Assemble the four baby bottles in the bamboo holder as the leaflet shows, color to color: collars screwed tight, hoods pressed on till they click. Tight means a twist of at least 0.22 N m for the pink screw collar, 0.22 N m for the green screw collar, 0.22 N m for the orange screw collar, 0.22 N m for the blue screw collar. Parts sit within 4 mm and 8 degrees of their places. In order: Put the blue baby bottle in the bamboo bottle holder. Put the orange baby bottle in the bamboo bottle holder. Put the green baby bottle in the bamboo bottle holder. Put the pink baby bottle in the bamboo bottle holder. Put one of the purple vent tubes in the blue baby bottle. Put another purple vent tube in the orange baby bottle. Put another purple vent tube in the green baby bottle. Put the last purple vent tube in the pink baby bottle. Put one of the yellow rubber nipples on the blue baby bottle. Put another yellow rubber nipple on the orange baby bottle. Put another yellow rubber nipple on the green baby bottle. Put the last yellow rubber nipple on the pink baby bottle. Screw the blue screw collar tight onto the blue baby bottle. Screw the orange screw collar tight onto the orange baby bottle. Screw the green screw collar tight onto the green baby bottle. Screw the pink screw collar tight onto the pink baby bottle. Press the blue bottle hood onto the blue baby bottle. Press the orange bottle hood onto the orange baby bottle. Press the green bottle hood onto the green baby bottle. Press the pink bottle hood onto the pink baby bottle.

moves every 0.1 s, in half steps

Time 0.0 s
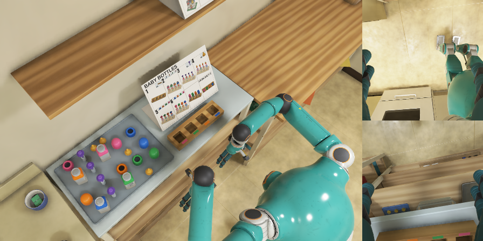C560 R568832392500600500418500442126t500425646i512574647m488574647e623789439 L524795333500600500582500558126t500575645i512426647m488426647e523755261

hold
R500490500 L501492499
R501472499501500501500e502486490 L502474496501500501500e492492497
R501452499503500503500e508472482 L503456494504500502500e479486497
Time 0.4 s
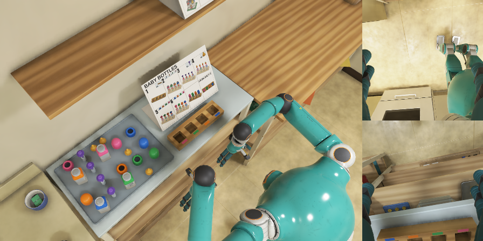C560 R568827392500600501418500442126t500425646i512574647m488574647e623788439 L525791333499600502582500558126t500575645i512426647m488426647e522755261

R501442499504500502500e514456474 L503446494e466488504
R501452499e517460474 L502454496500500500500e439520531
R500462500e518466473 L496464498e428546549
R497482503497500500500e523480471 L494480505497500497500e455526540
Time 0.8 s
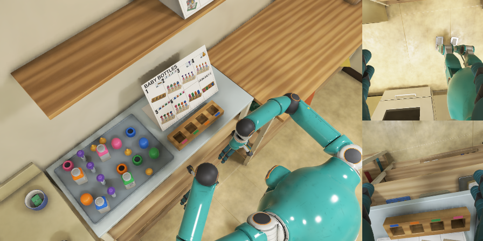C560 R568817392499600502418501442126t500425646i512574647m488574647e627779433 L525781332498600503582500557126t500575645i512426647m488426647e511758266

R497502503496500498500e518500475 L494498508494500497500e483504520
R501510501497500497500 L497506506496500498500
hold
R499500501
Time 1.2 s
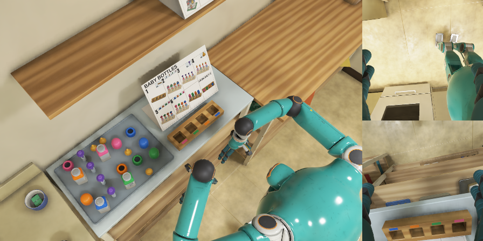C560 R568818392501600500418501442126t500425646i512574647m488574647e629780430 L524782334500600500582500558126t500575645i512426647m488426647e509759269

hold
R501496501 Lt500497500i500503500m500504500
R509496513500502500500e514488512 Lt500488500i500512500m500512500
R518494529499506501500e531472523 Lt500488500i500512500m500512500
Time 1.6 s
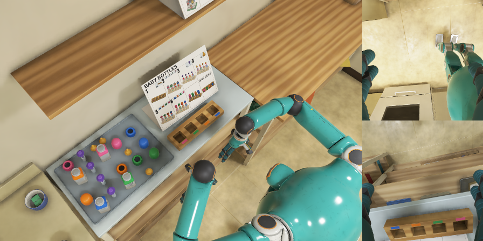C560 R569818393501600500418501443126t500425646i512574647m488574647e630778431 L524781333500600501582500558123t500571646i512431647m488431647e509758269

R534490553500510500500e556454535 Lt500490500i500511500m500511500
R550486573500514500500e576442542 Lt500493500i500511500m500511500
R562486581500516500500e587460543 Lt500494500i500511500m500511500
R570486580500516500500e589484539 Lt500494500i500511500m500511500
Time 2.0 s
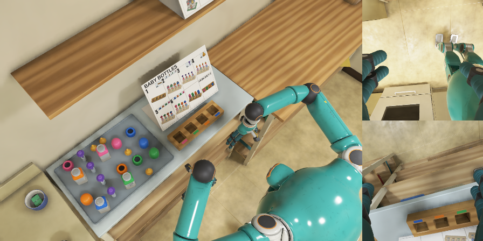C560 R581815410500600500412500452126t500425646i512574647m488574647e645769439 L524781333500600501582500558093t500558646i512447647m488447647e509758269

R574484576500516500500e592492533 Lt500494500i500511500m500511500
R578486575500516500500 Lt500493500i500511500m500511500
R581484569500516500500 Lt500492500i500504500m500504500
R586486562499518499500 Lt500491500i500505500m500505500
